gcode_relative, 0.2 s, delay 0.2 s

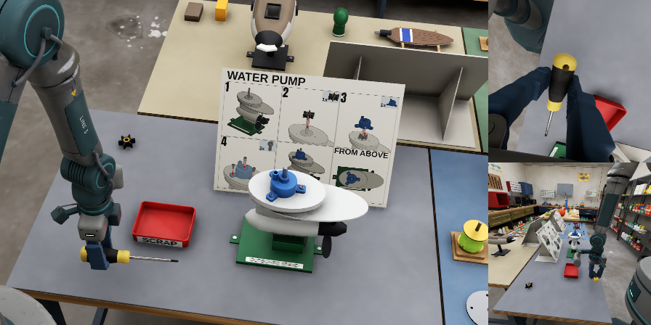R 387 19 76, -2 1 -100, 90 43 -2, 32. Base. Camera -182 -582 1192, 61 30 -73, 47 -88 3

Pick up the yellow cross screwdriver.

G91 G1 X12.9 Y-37.8 Z36.1 A13.2 B6.0 C-11.5 S0.0
